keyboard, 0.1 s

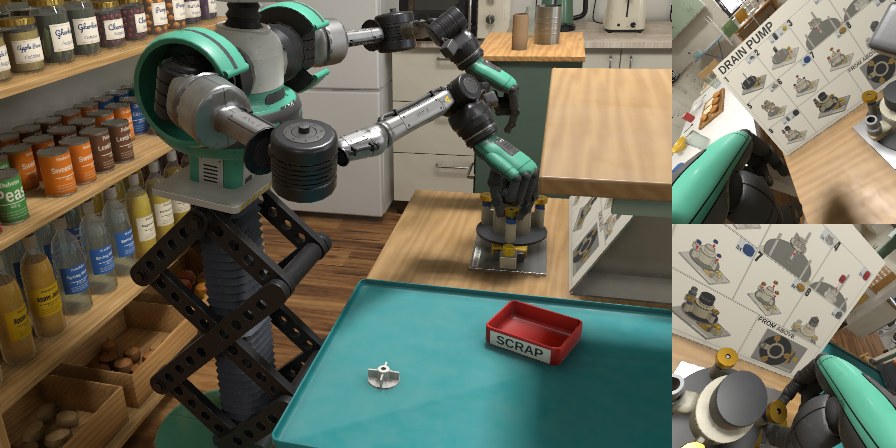R 282 465 1104, -1 100 -1, 83 0 -56, 11, tips 16 26 124, 16 59 124, 7 45 63, -10 42 56, -22 42 51. L 306 386 1370, 0 100 -1, -96 0 28, 18, tips 15 -23 124, 15 -70 125, 6 -44 75, -10 -40 66, -21 -39 59. Base. Camera 558, -2 39 92, 100 5 0

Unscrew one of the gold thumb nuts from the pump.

R> d1 q11 x11 L> x1
